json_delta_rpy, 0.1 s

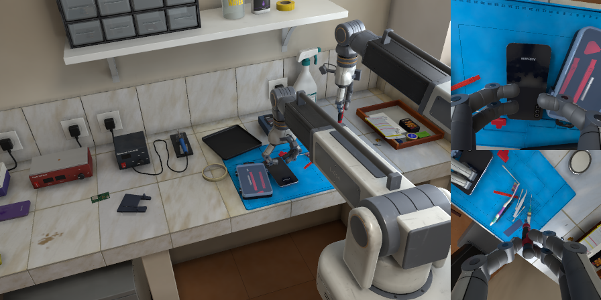R 648 -58 214, -1 -1 -100, 71 -70 0, 7, tips 0 -13 145, 12 12 147, -12 10 147. L 632 155 54, 0 0 -100, -6 100 0, 21, tips 0 23 129, 12 -16 130, -12 -16 130. Camera -360 583 896, 79 -19 -59, -28 -96 -7

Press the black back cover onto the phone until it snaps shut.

{"right": {"grip": 0.00}, "left": {"grip": 0.12, "thumb": {"thumb_x": 0.0, "thumb_y": -1.2, "thumb_z": 0.3}}}
